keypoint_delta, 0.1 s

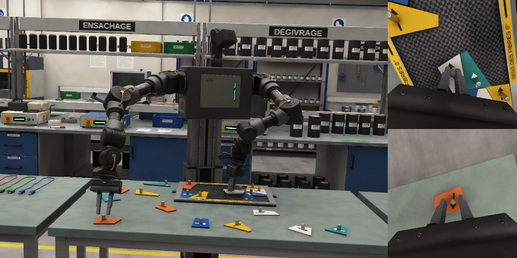R -324 540 1535, -3 91 -41, -100 0 9, 28. L 196 541 1926, -17 98 11, 55 0 83, 13. Base. Camera 581, 0 14 99, 100 -4 0

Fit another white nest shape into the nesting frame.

R501512500 L501507500492500489506500510 B500500500
